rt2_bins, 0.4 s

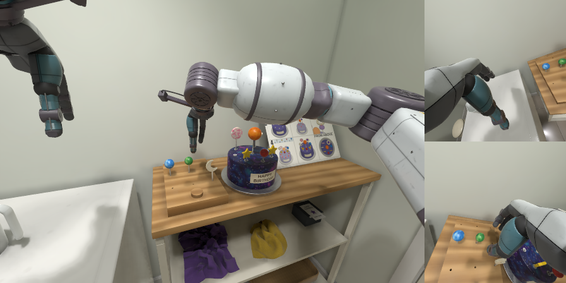R 758 -326 179, 17 3 -99, 77 -63 11, 56, tips 21 20 153, 30 96 155, 6 96 155. L 694 14 322, 0 0 -100, -100 0 0, 119, tips 21 14 152, 30 -130 154, 6 -130 154. Camera 252 -53 398, 77 -53 -35, -57 -82 0

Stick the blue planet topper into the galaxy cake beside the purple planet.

0 162 182 102 125 126 110 135 128 128 128 128 128 128 128 128 128 128 128 128 128 128 128 0 128 128 128 128 128 128 128 128 128
